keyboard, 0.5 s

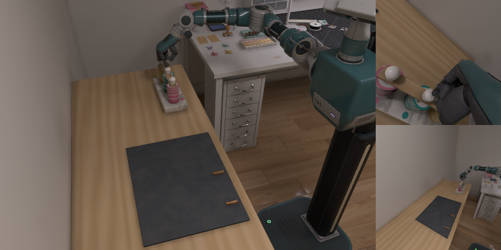R -115 775 1355, 3 100 0, -96 3 -28, 0, tips 21 44 80, 17 49 125, 6 44 74, -10 40 66, -22 39 60. Base. Camera 948, -2 64 76, 100 3 0

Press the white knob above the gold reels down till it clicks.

> a10 r17 w34 index 1 -4 -1
